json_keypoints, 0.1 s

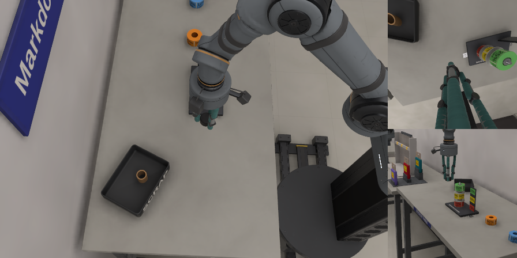R 552 -64 955, 1 -1 -100, 48 -88 1, 34. Camera 580 433 1902, 1 -44 -90, -100 -5 2
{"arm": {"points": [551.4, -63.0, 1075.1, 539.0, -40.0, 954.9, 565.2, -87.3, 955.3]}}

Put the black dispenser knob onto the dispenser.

{"arm": {"points": [551.3, -66.9, 1095.8, 537.9, -49.3, 975.6, 566.0, -85.5, 975.9]}}
